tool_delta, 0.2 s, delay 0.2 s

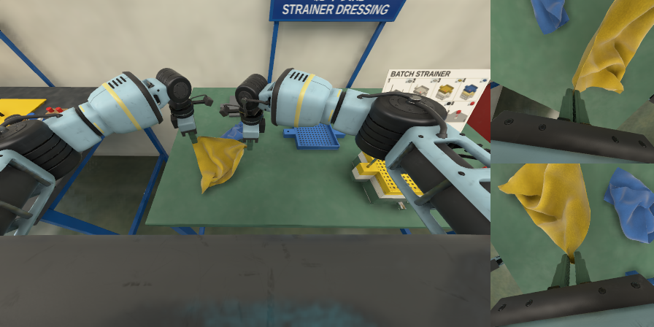R 17 449 403, -1 100 1, 2 -1 100, 11. L -192 445 430, 0 100 1, 29 0 -96, 2. Base. Head 0 54. Camera 573, 0 81 58, 100 0 0

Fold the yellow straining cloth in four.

R485491457501500498496 L503517458500500509498 B500500500 E500500
